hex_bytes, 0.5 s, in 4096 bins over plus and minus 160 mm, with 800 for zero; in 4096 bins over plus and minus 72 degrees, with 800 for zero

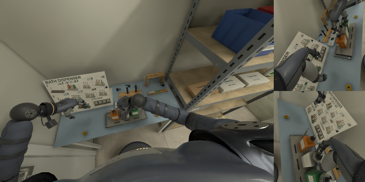R -90 598 265, 0 100 0, -85 0 53, 43, tips 15 18 124, 24 76 125, 7 76 125, -10 41 62, -22 39 56. L -351 522 214, 0 100 0, -52 0 -85, 62, tips 15 -8 125, 24 -85 125, 6 -85 125, -10 -40 66, -21 -39 60. Base. Camera 738, 0 82 57, 100 0 0

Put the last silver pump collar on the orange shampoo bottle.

7B58175FE7FF8008078DF8008008008008008008008008008007F080F80880081F8008008008008008005BE800800800800800800800800800800800800800800800800800800
